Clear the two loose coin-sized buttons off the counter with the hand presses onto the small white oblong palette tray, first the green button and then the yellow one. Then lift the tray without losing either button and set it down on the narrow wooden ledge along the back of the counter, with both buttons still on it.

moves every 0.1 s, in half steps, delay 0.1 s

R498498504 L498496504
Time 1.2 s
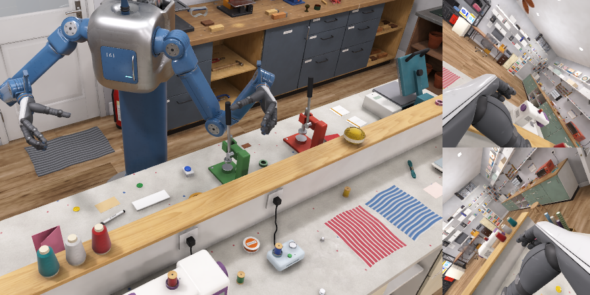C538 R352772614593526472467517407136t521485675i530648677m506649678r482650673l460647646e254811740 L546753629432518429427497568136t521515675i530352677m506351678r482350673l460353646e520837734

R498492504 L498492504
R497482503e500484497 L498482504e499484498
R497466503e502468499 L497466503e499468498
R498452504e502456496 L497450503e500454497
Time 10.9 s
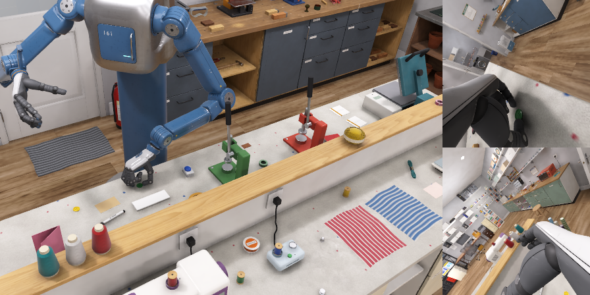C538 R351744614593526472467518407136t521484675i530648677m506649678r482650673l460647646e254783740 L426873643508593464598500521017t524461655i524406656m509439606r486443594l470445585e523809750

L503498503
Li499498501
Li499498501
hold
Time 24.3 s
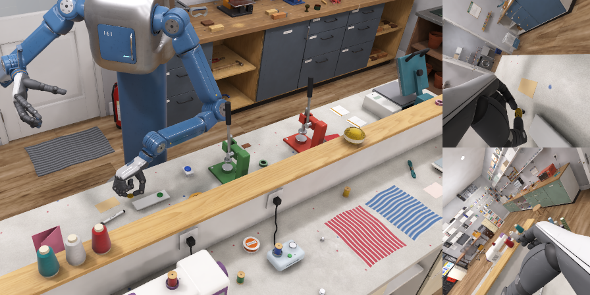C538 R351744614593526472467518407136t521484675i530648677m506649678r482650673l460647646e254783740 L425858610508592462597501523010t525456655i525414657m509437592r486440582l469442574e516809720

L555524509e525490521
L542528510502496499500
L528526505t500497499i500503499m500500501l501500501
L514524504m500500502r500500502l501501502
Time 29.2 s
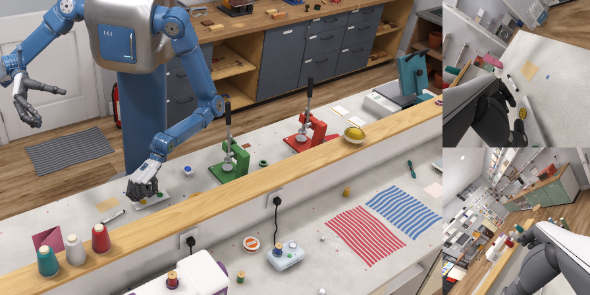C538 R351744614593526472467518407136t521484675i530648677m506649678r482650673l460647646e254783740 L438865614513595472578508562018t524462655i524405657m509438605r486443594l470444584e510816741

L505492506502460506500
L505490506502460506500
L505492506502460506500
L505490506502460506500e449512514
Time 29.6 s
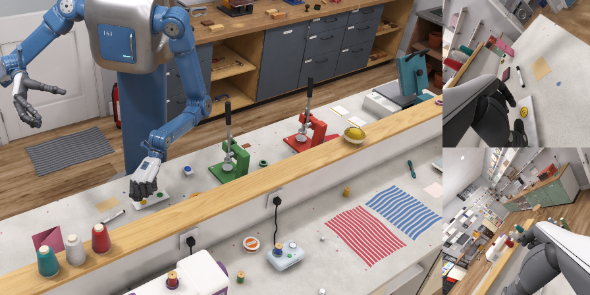C538 R351744614593526472467518407136t521484675i530648677m506649678r482650673l460647646e254783740 L439863615515596478557510582018t524462655i524405657m509438605r486443594l470444584e494822750

L508490506504460507500e483504498
L508490506502460506500e501500492
L508494506504462507500e503500487
L508494506504462507500e503500485
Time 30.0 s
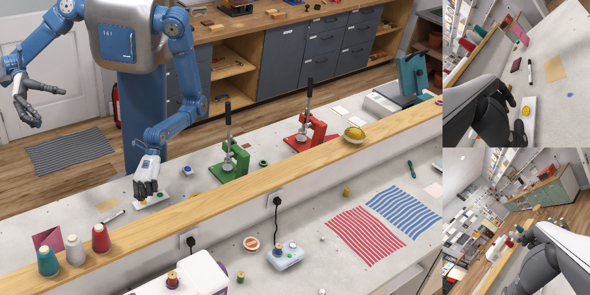C538 R351744614593526472467518407136t521484675i530648677m506649678r482650673l460647646e254783740 L440862616514598485531510595018t524462655i524405657m509438605r486443594l470444584e488823752

L509492505502460509500e488504486
L507490505501460507500e487504485
L505492506504462507500e498500476
L506492508504462507500e495500475
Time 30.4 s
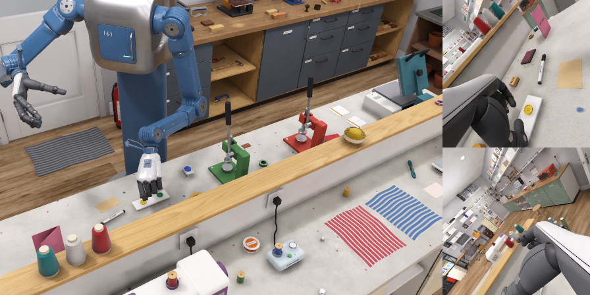C538 R351744614593526472467518407136t521484675i530648677m506649678r482650673l460647646e254783740 L442861617511599490503510600018t524462655i524405657m509438605r486443594l470444584e487824751

L508494506504462507500e494500474
L508494509504462507500e495500473
L509494508504462507500e499500467
L508496506504464507500e485502473
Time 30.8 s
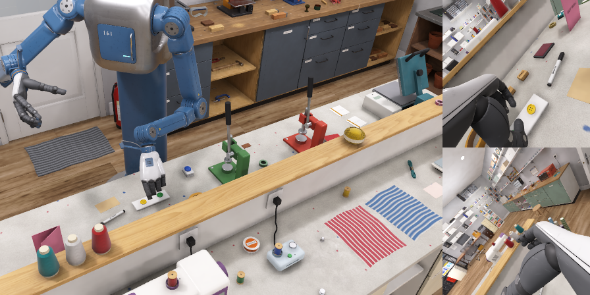C538 R351744614593526472467518407136t521484675i530648677m506649678r482650673l460647646e254783740 L443860619507600495475506597018t524462655i524405657m509438605r486443594l470444584e487823747

L508496506505468506500e480504475
L505496506505472506500e490500475
L505498506504474505500e495500475
L505500503503478503500e492500478
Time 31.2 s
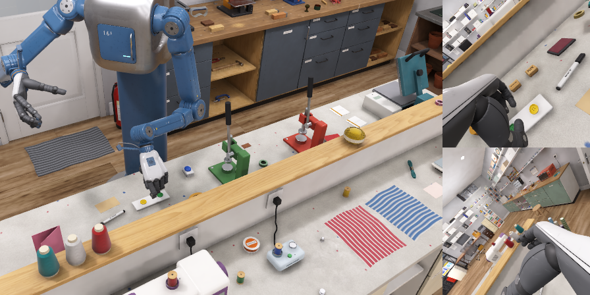C538 R351744614593525472467518407136t521484675i530648677m506649678r482650673l460647646e254783740 L444860620502600498454502589018t524462655i524405657m509438605r486443594l470444584e485824744

L504502505503484503500e492502481
L503502503503490503500
L503500503501494502500e500500487
hold
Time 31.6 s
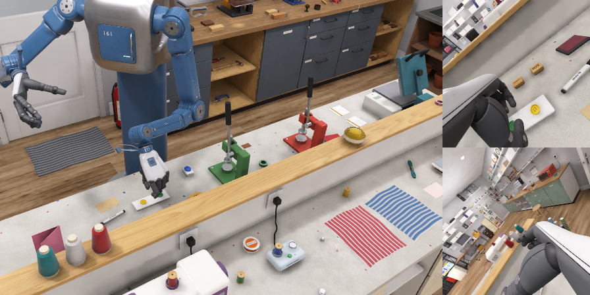C538 R351744614593526472467518407136t521484675i530648677m506649678r482650673l460647646e254783740 L445860621500600500444500583018t524462655i524405657m509438605r486443594l470444584e484824742

hold
hold
Lt500501501i500498502m500500501
Lt500509511i499487514m499499517
Lt499526521i501467521m498486545
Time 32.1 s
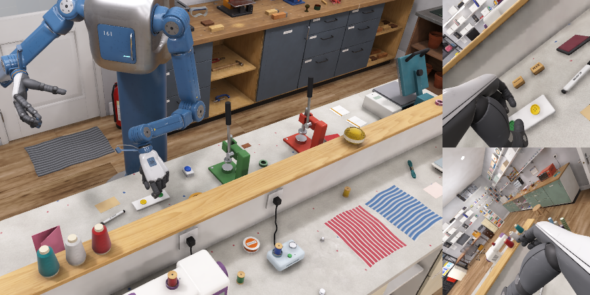C538 R351744614593526472467518407136t521484675i530648677m506649678r482650673l460647646e254783740 L445860621500600500444500583020t524463656i524403659m509438607r486443594l470444584e485824741

Lt498543518i504456515m498445564
Lt500540508i509465505m501418550
Lt498524500i504483499m502432522
Lt499510498i505495499m502467502
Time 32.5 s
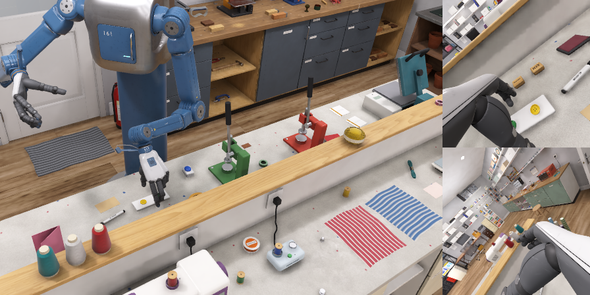C538 R351744614593526472467518407136t521484675i530648677m506649678r482650673l460647646e254783740 L445860621500600500444500583126t523509677i530354678m508370679r486443594l470444584e485824741

Lt498504499m501491499
hold
Lm500499500
L500500500t500497501i501503501m500503500
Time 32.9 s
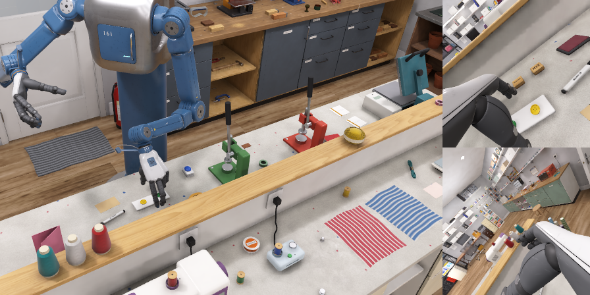C538 R351744614593526472467518407136t521484675i530648677m506649678r482650673l460647646e254783740 L445860621500600500444500583136t521516675i533353678m509351678r486443594l470444584e485824741

L500502497t500493502i500507501m500507500
L499504496500502500500t500491501i500509500m500509500
L499506496t500490500i500507499m500510500
L499508496t500490500i500504498m500510500
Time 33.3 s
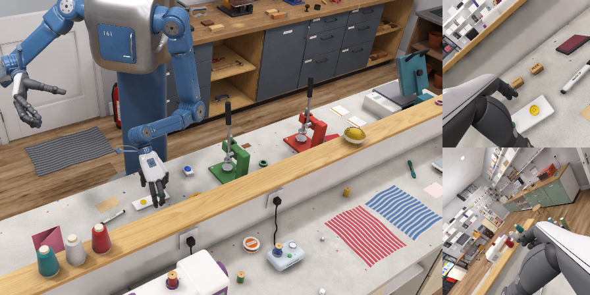C538 R351744614593526472467518407136t521484675i530648677m506649678r482650673l460647646e254783740 L444861620500600500445500583124t521507677i533363680m509360678r486443594l470444584e485824740

L500510497t500490500i500505499m500511500
L500510500t500490500i500507500m500511500
L501508502t500489500i500509500m500510500
L501508502t500489500i500510500m500510500
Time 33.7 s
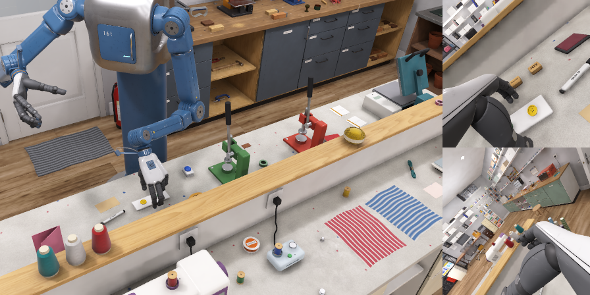C538 R351744614593526472467518407136t521484675i530648677m506649678r482650673l460647646e254783740 L444863619500600500445500583100t521494677i533371678m509374678r486443594l470444584e484824740

L501510502t500497500i500510500m500505500
L501510502t500497500i500504500m500504500
L501510502t500500499m500501500
L501510502t500488499i500505500m500507499r500500498l500500498
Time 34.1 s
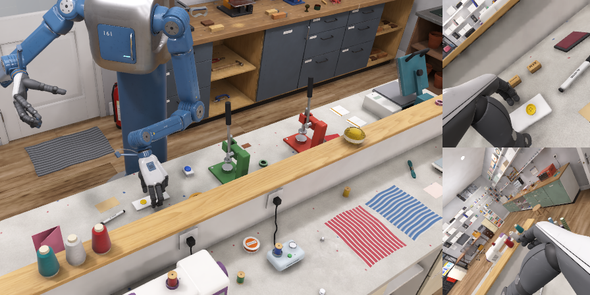C538 R351744614593526472467518407136t521484675i530648677m506649678r482650673l460647646e254783740 L444866619500600500445500583084t521487677i533381678m509382678r486443594l470444584e484824741

L501510502t500499500i500502500m500501500r499500500l501500500
L501508502t500501500m500499500r500500501l500500501
L501508502r500500501
L501510502
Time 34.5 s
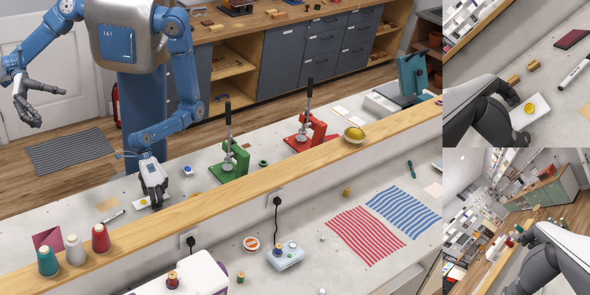C538 R351744614593526472467518407136t521484675i530648677m506649678r482650673l460647646e254783740 L444868619500600500445500583079t521484676i533383678m509383678r486443594l470444584e484824741

L501498502
Li501499500
hold
hold
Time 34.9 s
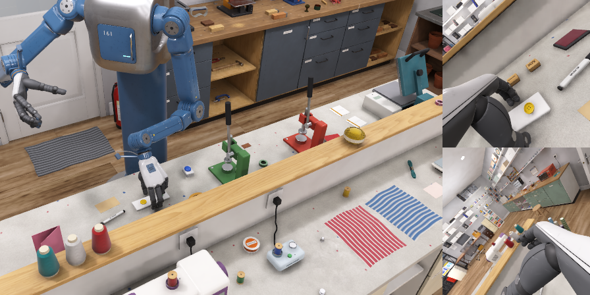C538 R351744614593526472467518407136t521484675i530648677m506649678r482650673l460647646e254783740 L444868619500600500445500583080t521484676i534383678m509383678r486443594l469444585e484824741

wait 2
Lt500499500i500501500
L503498503t500495500i500504500m500504500
Lt500494500i500505500m500505500
Lt500495500i500505500m500505500
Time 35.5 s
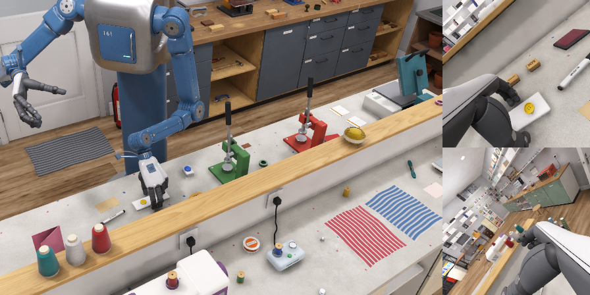C538 R351744614593526472467518407136t521484675i530648677m506649678r482650673l460647646e254783740 L444868619500600500445500583075t521482676i534385678m509385678r486443594l469444585e484824741

Lt500496500i500505500m500505500
Lt500496500i500505500m500505500
Li500505500m500505500
Lt500497500i500505500m500505500
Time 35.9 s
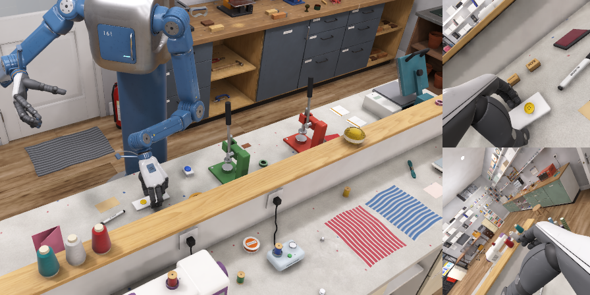C538 R351744614593526472467518407136t521484675i530648677m506649678r482650673l460647646e254783740 L444868619500600500445500583063t522476676i534391678m509392678r486443594l469444585e484824741

Lt500497500i500505500m500505500
Lt500497500i500505500m500505500
Lt500501500i500505500m500499500
Lt500496500i500501500m500501500r500500499l501500499
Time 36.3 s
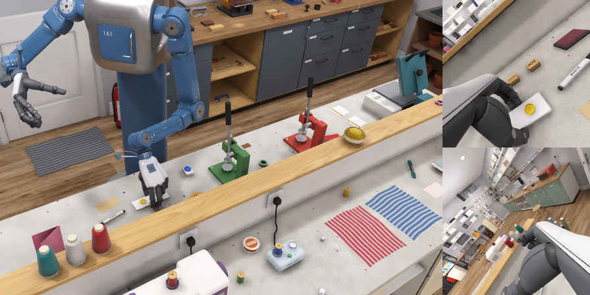C538 R351744614593526472467518407136t521484675i530648677m506649678r482650673l460647646e254783740 L444868619500600500445500583057t522475676i534397678m509396678r486443594l469444585e484824741

Lt500490499i499503499m500504499r500500496l501500497
Lt501483498i499505499m500507498r500500496l501499496
Lt501485498i499506499r500500496l501499496
Lt501485498i499508499m500508498r500500496l501499496
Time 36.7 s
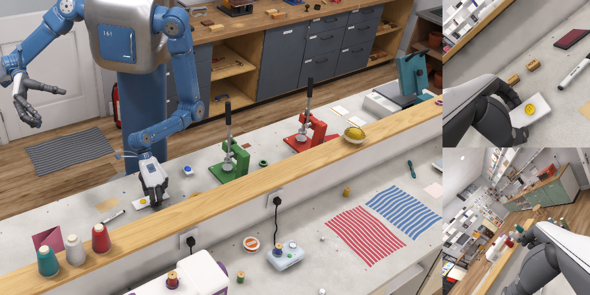C538 R351744614593526472467518407136t521484675i530648677m506649678r482650673l460647646e254783740 L444868619500600500445500583055t521473676i534397678m509397678r486443590l470444581e484824741

Lr500500496
Lr500499496l500499497
Lr500499496l500499497
hold
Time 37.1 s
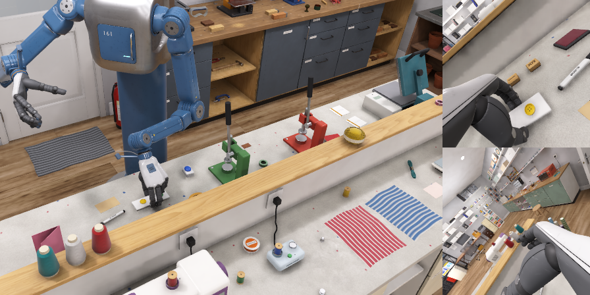C538 R351744614593526472467518407136t521484675i530648677m506649678r482650673l460647646e254783740 L444868619500600500445500583055t521473677i534397678m509397678r486443585l470442577e484824741

L501490502r499499496l500499497
L502476499
L503456497
L505440496r500498499l500499499
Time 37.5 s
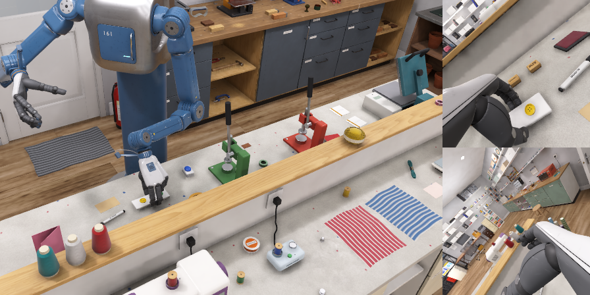C538 R351744614593526472467518407136t521484675i530648677m506649678r482650673l460647646e254783740 L444865619500600500445500583055t521473677i534397678m509397678r486442581l469441573e484824741

L505426491
L508414485e500496453
L511402478r499498499e500492440
L514396470e497490427
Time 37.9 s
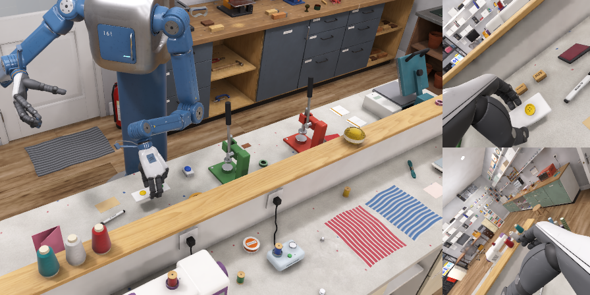C538 R351744614593525472467518407136t521484675i530648677m506649678r482650673l460647646e254783740 L445850616500600499445501583055t521473677i534397678m509397678r486440580l469440573e483824736

L515394462e492486418
L520396455
L522398448
L525402443
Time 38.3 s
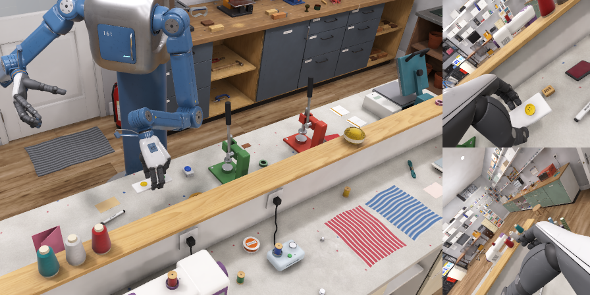C538 R351744614593526472467518407136t521484675i530648677m506649678r482650673l460647646e254783740 L448829608500600500445500583055t521473677i534397678m509397678r485439580l469440573e483821722

L528408437
L529414432e499462402
L532420426e502456402
L536424421e500454406
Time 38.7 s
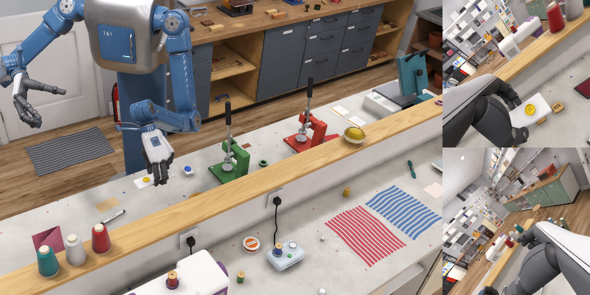C538 R351744614593526472467518407136t521484675i530648677m506649678r482650673l460647646e254783740 L453811594500600500445500583055t521473677i534397678m509397678r485439580l469440573e481815703

L535432417e500452412
L536438412
L538446408
L540454407
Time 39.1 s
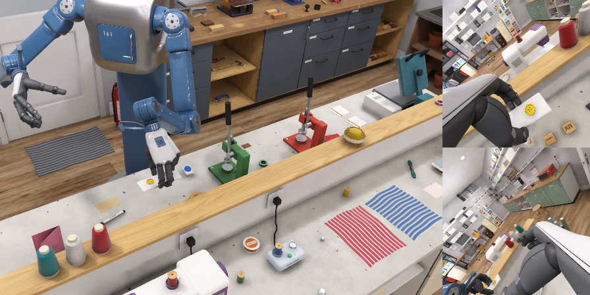C538 R351744614593526472467518407136t521484675i530648677m506649678r482650673l460647646e254783740 L460798576500600501445499583055t521473677i534397678m509397678r485439580l469440573e482805685

L540466407
L538478411
L536490418
L534500425
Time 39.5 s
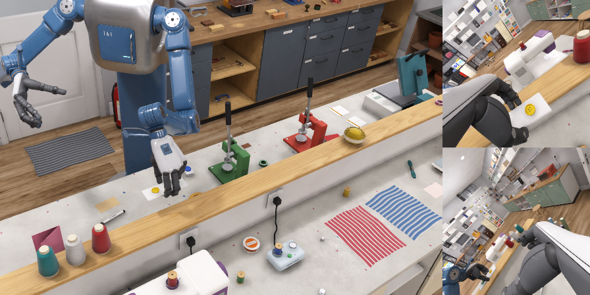C538 R351744614593526472467518407136t521484675i530648677m506649678r482650673l460647646e254783740 L468792557500600502445499583055t521473677i534397678m509397678r485439580l469440573e481794671

L529512434
L523522447
L516530460
L513536471
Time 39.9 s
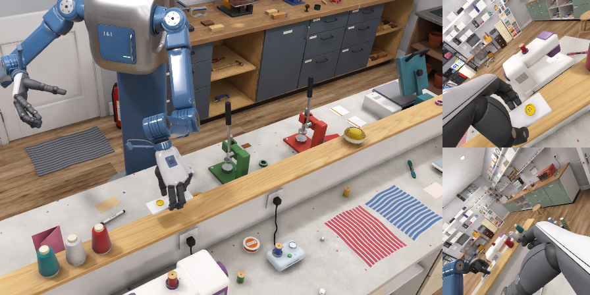C538 R351744614593526472467518407136t521484675i530648677m506649678r482650673l460647646e254783740 L473795544500600502445499583055t521473677i534397678m509397678r485439580l469440573e481788664

L508534485
L503532495
L501522502
hold
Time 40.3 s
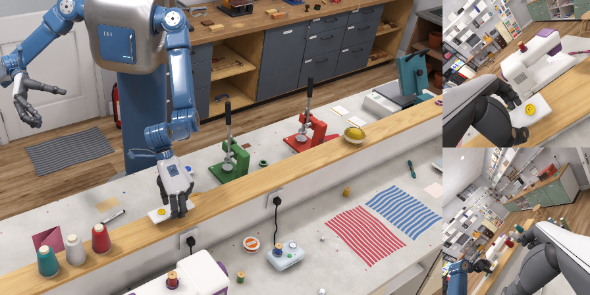C538 R351744614593526472467518407136t521484675i530648677m506649678r482650673l460647646e253783740 L475802540500600501445500583055t521473677i534397678m509397678r485439580l469440573e481788664

hold
hold
hold
L500498503
L498498504
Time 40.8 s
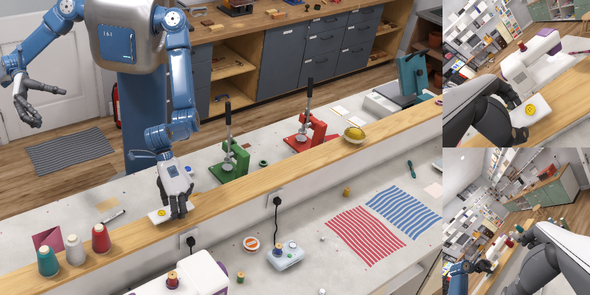C538 R351744614593526472467518407136t521484675i530648677m506649678r482650673l460647646e253783740 L475803540500600500445500583055t521473677i534397678m509397678r485439580l469440573e481789665

hold
Lt502484498
hold
hold
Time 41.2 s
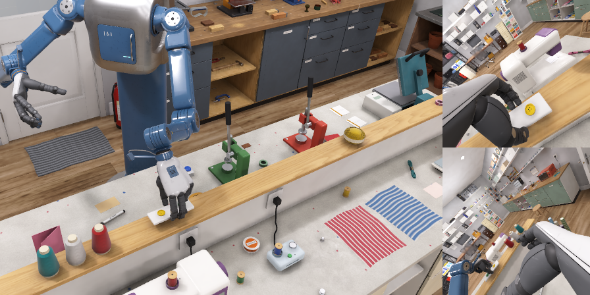C538 R351744614593526472467518407136t521484675i530648677m506649678r482650673l460647646e253783740 L475803540501600500445500583054t522473677i534397678m509397678r485439580l469440573e481789666

L501498502
L501502502
L501506502
L503508503
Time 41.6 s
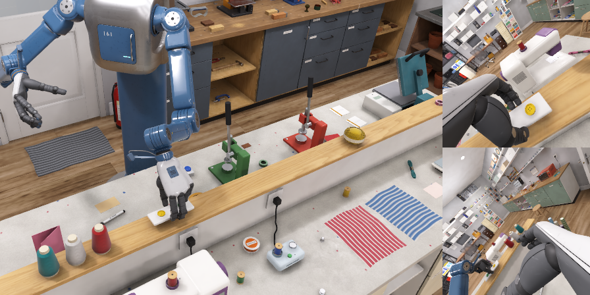C538 R351744614593526472467518407136t521484675i530648677m506649678r482650673l460647646e253783740 L475803540501600500445500583054t522473677i534397678m509397678r485439580l469440573e481789666

L501508504
L500508503
L500508503
L501506502
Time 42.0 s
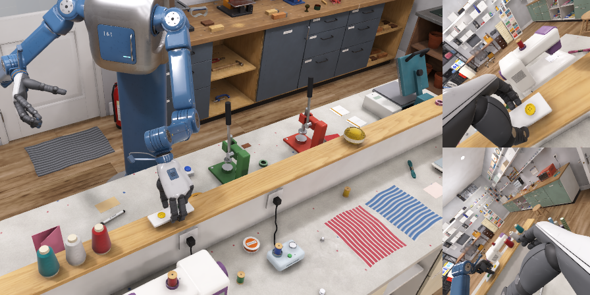C538 R351744614593526472467518407136t521484675i530648677m506649678r482650673l460647646e253783740 L475806540500600500445500583054t522473677i534397678m509397678r485439580l469440573e481790666

L501506502e503494497
L500506503
L501508504
L500510503
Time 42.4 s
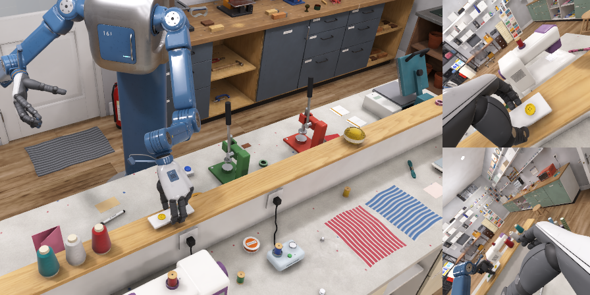C538 R351744614593526472467518407136t521484675i530648677m506649678r482650673l460647646e254783740 L475808540501600500444500583054t522473677i534397678m509397678r485439580l469440573e482790667

L500508503
L500508503
L500508503
L500508503t500484497i500507499m499506499
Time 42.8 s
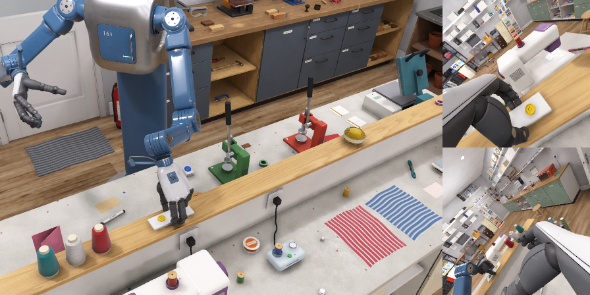C538 R351744614593526472467518407136t521484675i530648677m506649678r482650673l460647646e254783740 L475810540500600500445500583054t522473677i534397678m509397678r485439580l469440573e482791668

L500496503
hold
hold
hold
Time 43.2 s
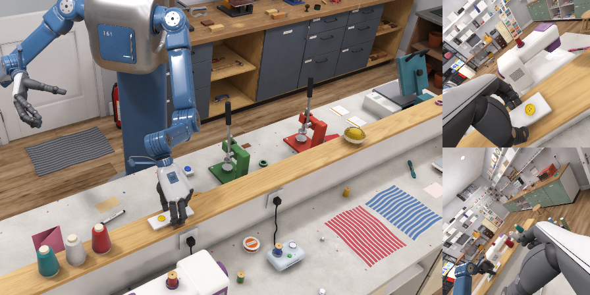C538 R351744614593526472467518407136t521484675i530648677m506649678r482650673l460647646e254783740 L475810540500600500444500583054t521473677i534397678m508396678r485439580l469440573e482791668

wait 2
L501498504t501489498i499506499m500506499
L503500503t500496500i500502500m500502500
Lt500501500i500499500m500499500
hold
L500498503i500499500m500499500
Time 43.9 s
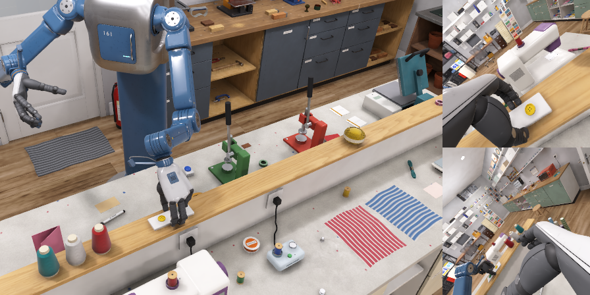C538 R351744614593526472467518407136t521484675i530648677m506649678r482650673l460647646e254783740 L475810540500600500445500583058t521475677i534396678m509395678r485439580l469440573e482791668

L500496503t500501500i500499500m500499500
L500484503t500502500i500496500m500497500
L499470506t500506500i500492500m500493500r500502503l501502503
L496452514t500508500i500491500m500491500r501504505l500502504
L493442526497500500500t500510500i500490500m500490500r500503509l501503507
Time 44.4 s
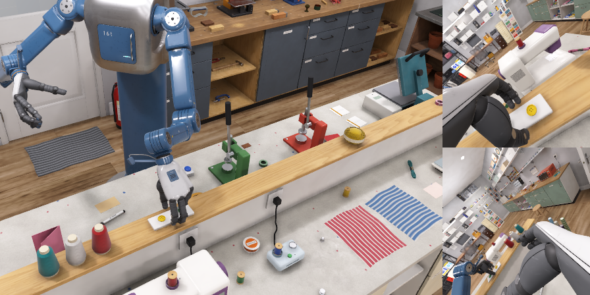C538 R351744614593526472467518407136t521484675i530648677m506649678r482650673l460647646e254783740 L475807541501600500444500583068t521479677i534389678m509390679r485441582l469441574e482790667

L486436546489500496500t500510500i500490500m500490500r500500506l500501505
L480438563482500494500t500510500i500490500m500490500r500500504l500499504
L474448581477500491500t500510500i499490500m500490500r500500503l501500502
L472458591474500490500t500509500i499491500m500491500r500500503l501500502
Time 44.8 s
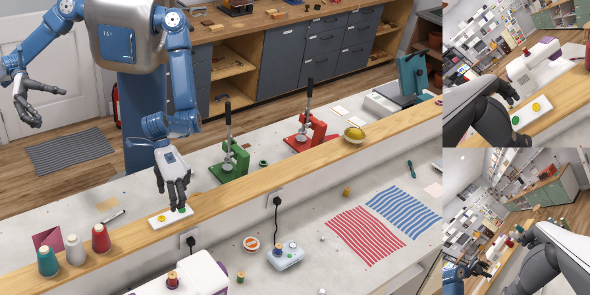C538 R351744614593526472468518407136t521484675i530648677m506649678r482650673l460647646e253783740 L471794550503599490445510583094t521492677i534376679m509376679r486442589l469443581e483794671

L469470594474500490500t500505500r500500503
L471478587475500492500r500500503l500501502e517544567
L473486577481500493500e516534560
L477492569484500493500l501501501e512528552
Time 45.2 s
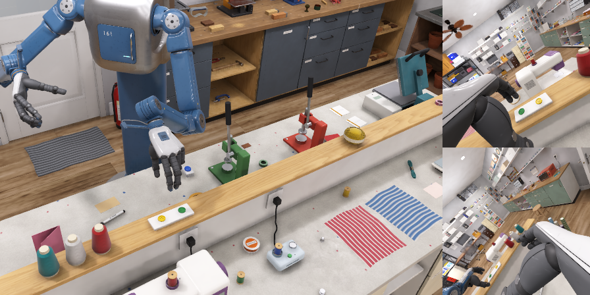C538 R351744614593526472468518407136t521484675i530648677m506649678r482650673l460647646e254783740 L466788567510595470446530578108t521498677i533369679m509369679r486443593l469444583e487805687

L480492558488500495500m500500499l501501501
L484494552490500498500
L488494541493500498500
L490498535496500498500
